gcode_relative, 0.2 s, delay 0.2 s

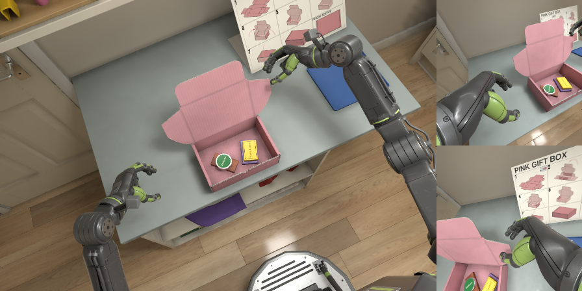R 698 -147 1062, -1 77 -64, 96 -17 -23, 39, tips 15 19 124, 24 74 125, 6 74 125, -10 40 66, -21 39 59. L 540 290 1042, -3 -50 -86, -99 10 -2, 57, tips 15 -12 125, 24 -84 126, 6 -85 125, -10 -40 66, -22 -39 60. Base. Camera 227 152 1867, 38 -8 -92, -40 -91 -9

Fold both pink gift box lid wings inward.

T2 G91 G1 X37.6 Y-15.4 Z5.2 A-5.0 B3.4 C4.5 S45.3
T2 M100 (thumb) 0.0 0.1 0.0
T2 M100 (index) 0.0 -2.6 0.0
T2 M100 (middle) 0.0 -2.4 0.0
